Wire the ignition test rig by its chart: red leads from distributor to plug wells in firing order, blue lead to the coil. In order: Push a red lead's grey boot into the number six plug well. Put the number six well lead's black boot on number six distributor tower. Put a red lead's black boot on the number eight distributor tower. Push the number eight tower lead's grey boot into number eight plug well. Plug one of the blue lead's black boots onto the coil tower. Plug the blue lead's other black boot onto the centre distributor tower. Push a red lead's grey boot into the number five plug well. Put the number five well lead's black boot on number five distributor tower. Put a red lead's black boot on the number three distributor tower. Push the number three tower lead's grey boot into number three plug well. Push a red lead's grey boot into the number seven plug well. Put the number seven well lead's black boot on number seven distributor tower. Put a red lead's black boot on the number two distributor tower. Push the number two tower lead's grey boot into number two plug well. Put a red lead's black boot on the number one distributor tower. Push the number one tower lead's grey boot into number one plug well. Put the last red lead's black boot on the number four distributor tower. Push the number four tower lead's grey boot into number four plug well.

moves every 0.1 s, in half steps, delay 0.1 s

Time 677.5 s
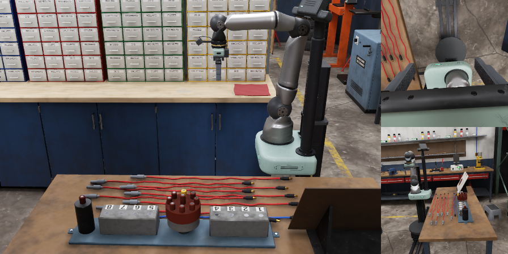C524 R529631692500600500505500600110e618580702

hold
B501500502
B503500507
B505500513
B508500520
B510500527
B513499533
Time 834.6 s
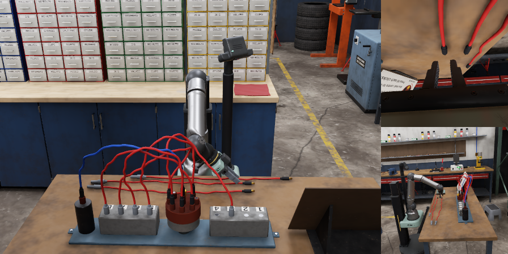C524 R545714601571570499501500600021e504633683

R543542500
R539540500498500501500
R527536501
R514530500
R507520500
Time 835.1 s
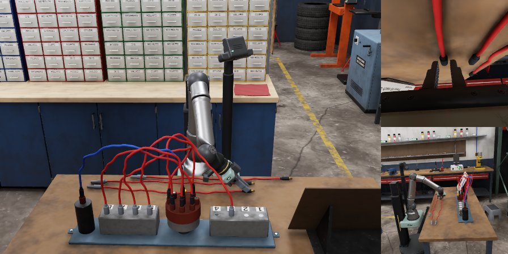C524 R554724601571570499501500600021e506634678

R503512501
hold
hold
R500504500501500502480
hold
hold
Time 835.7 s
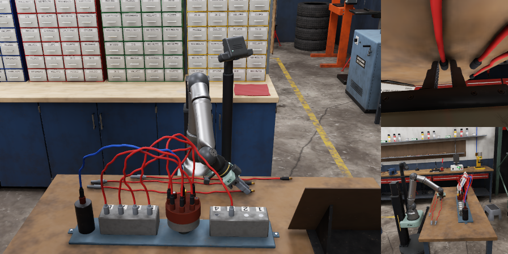C524 R555726601571570499501500600020e506634676

hold
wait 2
R499496498
R499486498
R497466499498500501500
R490452500499496506500
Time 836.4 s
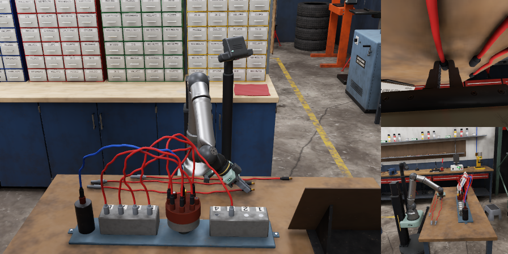C524 R555724601571571499501500600013e506634677

R474442498496490515500
R457438498494482526500
R438436498491474537500
R420438496488468547500
R410438491485466553500
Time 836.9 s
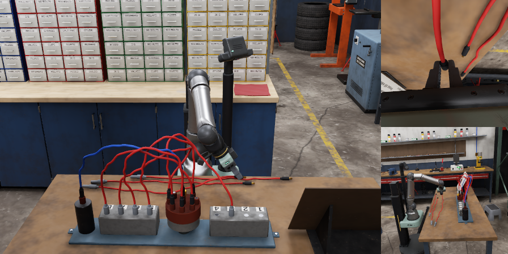C524 R544707600552585504484505599013e506633684

R406438486484464554500
R407442476481464554500
R409446462475464553500
R415454446470464549500
R419460430465464545500
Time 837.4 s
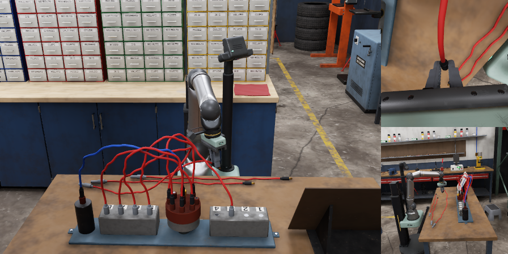C524 R519691593506600495450507586013e506633687

R421462418460464541500
R423464415458462541500
R426464412458462541500
R429464413459464540500
R434472417463468535500
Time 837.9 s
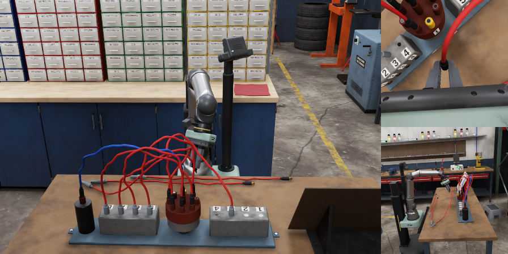C524 R498681571477587457421509560013e505633687

R443482423469474529500
R452496429479482519500
R462510436489490512500
R470518445494496506500
R478520457
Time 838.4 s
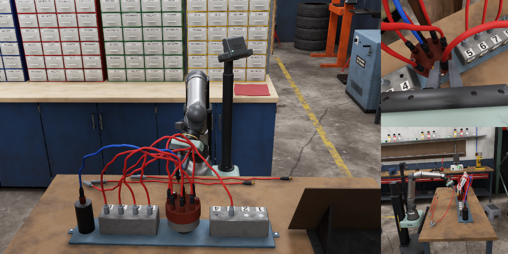C524 R485679552471571436410503544013e504633681

R484516470
R492510481
R496504493
R498502497
hold
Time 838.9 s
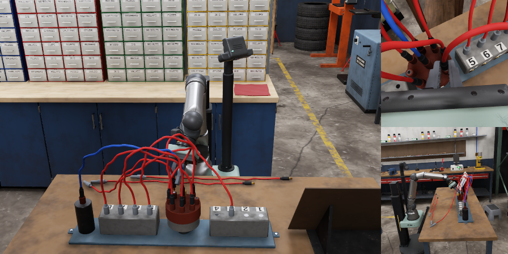C524 R482682546471571435410503544013e504635674

R500500500
hold
hold
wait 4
R500506500498500504500
R503510501496498505500
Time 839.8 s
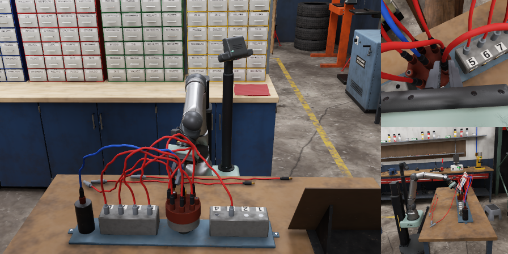C524 R482682546471571435410503544013e504635674

R503518501
R500522500
R500524500501502502500
R501526502
R501528502
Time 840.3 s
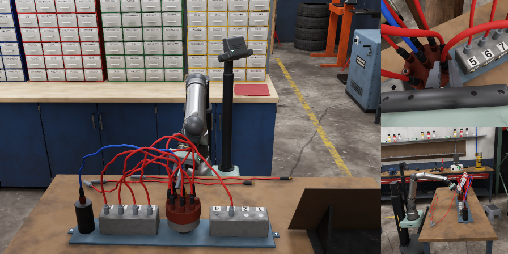C524 R482686546469568433410502544013e504635675

R501530502
R500530500
hold
hold
hold
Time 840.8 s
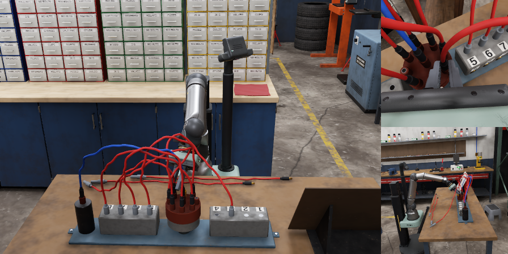C524 R482687546469567433410502544013e504635675

R501516502
R503508501
R503502501
R503496501
hold
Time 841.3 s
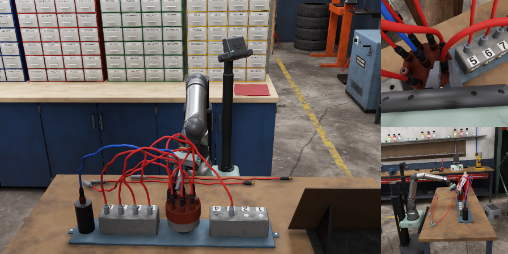C524 R482687546469569434410501544013e504635674

hold
hold
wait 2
R500500500
hold
hold
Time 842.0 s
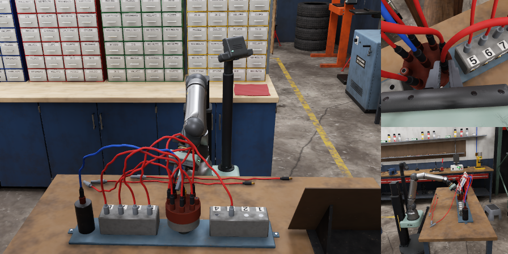C524 R482687546469569435410502544013e504635674

hold
R500500500500500500510
R500500500500500500508
hold
hold
R502496503
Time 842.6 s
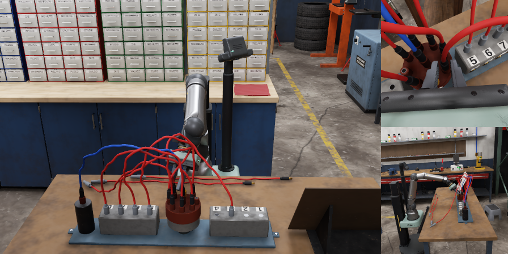C524 R482687546469569435410502544021e504635674

R506488508
R511478519
R514466532
R519456545
R522452558
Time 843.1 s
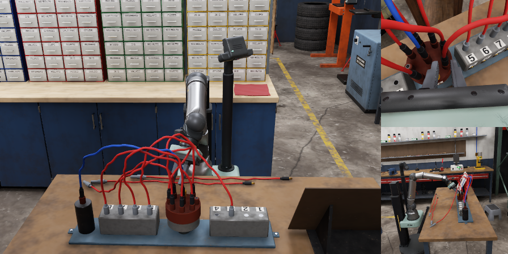C524 R484683550469569435410502544021e504634679

R523452574
R519460586502498499500
R510474593508494497504
R491494598515490494500
R469516596524482493500
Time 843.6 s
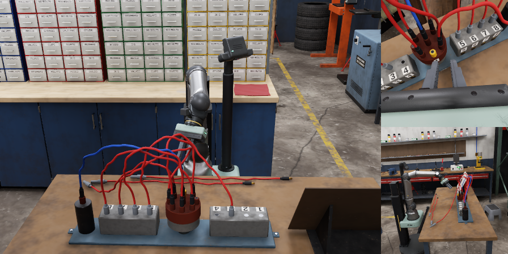C524 R489671570471571435409501542023e505632699

R447536589537474490500
R431548580545468489500
R417552570548466489500
R407552563551464490500
R398550550553464496500
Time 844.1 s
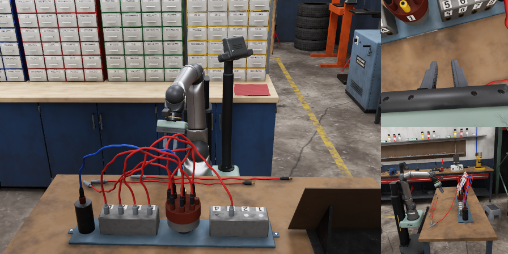C524 R474680594491590458402499518025e501633706

R392544540553464500500
R383542531553464503500
R379542524552464506500
R380542519553464510500
R384542514552464516500
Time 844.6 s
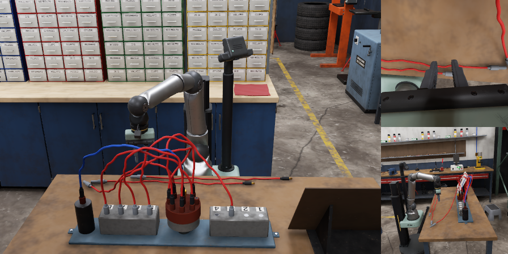C524 R444692605499600504401499483025e498635676

R390544509548464521500
R392546505547464524500
R393548500547464526500
R400546498544464526500
R411538497537468523500
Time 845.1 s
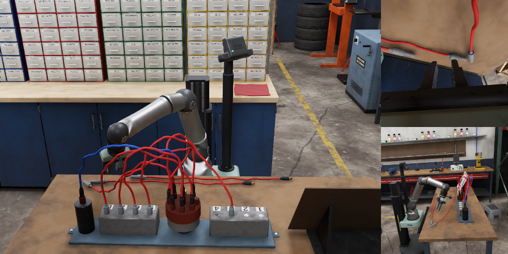C524 R414704607474586543413498450025e490646649

R427530496531472520500
R449522496520480515500
R470514499512488511500
R486506497
R496502498501498502500
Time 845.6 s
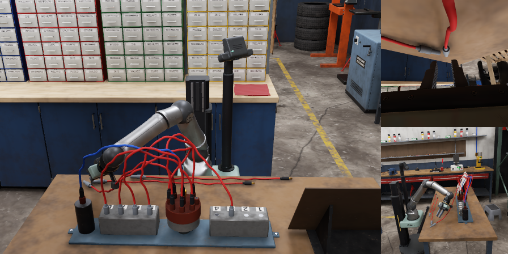C524 R398712607451568554426500433025e488653639

hold
R500500500
R498500501499502498500
R491506508495506496500
R481514518491510494500
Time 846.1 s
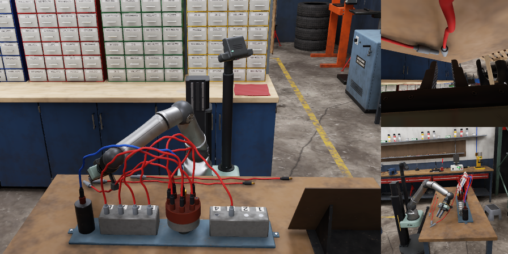C524 R397712606451568554426500433025e488654639

R470522527487516492500
R466532532486518490500
R469540533489516491500
R476540528493510493500
R485538520
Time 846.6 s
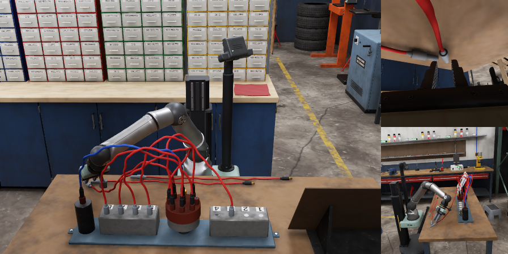C524 R390719614464577553418500443025e480655640

R492530510
R499520503
R500510500
R500504500
hold
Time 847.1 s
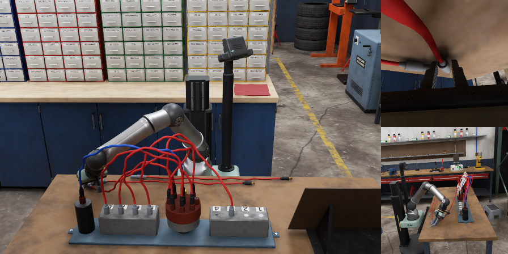C524 R388726616466578552417500445025e478656639

R500500500500500500475
R500500500
hold
hold
hold
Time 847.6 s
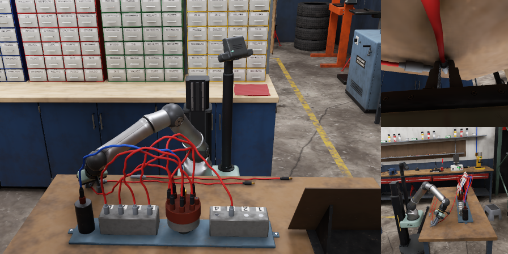C524 R388726616466578552417500445013e477656639

hold
hold
hold
hold
hold
R500492500
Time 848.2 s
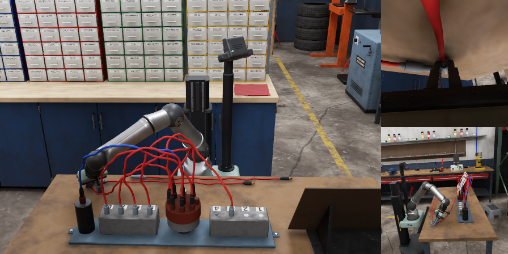C524 R388726616466578552417500445012e477656639

R502480499
R507466500498502501500
R515458497496504501500
R537454494492508498500
R564456488487512495500
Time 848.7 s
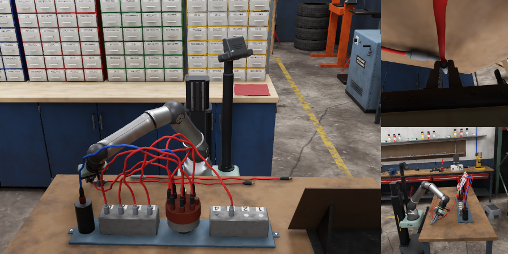C524 R390718616467579551416499447012e479654641

R594462485481518493500e544466533
R613472481476524492500
R625476478474528491500
R627476477473528489500
R629476476472528490500
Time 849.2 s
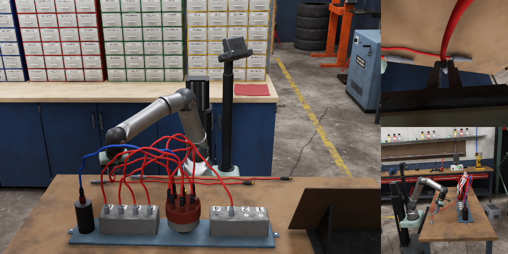C524 R419709611481590538406495465012e490644652

R629476476472528490500
R630476475472528490500
R629476473472526490500
R626476472472526490500
R627478470471528493500
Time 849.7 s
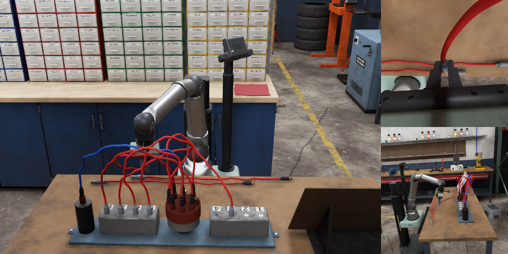C524 R454702604495599516400496491012e500636672

R626478468472528497500
R625480466471526500500
R622482463472526505500
R620482463473526506500
R620484460471526507500
